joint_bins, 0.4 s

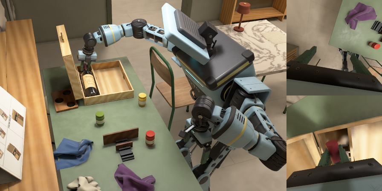R joints 120 71 -103 66 93 -68 93, 544 -632 66, 21 -6 -98, -97 13 -22, 28. L joints 129 73 -71 115 107 -115 46, 400 380 284, 0 0 -100, 0 -100 0, 110. Torso joints 390. Base. Camera 958 1020 1192, -35 -70 -62, -90 43 3

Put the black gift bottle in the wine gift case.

129 124 115 126 133 135 130 1 128 128 128 128 128 128 128 255 128 128 128 128
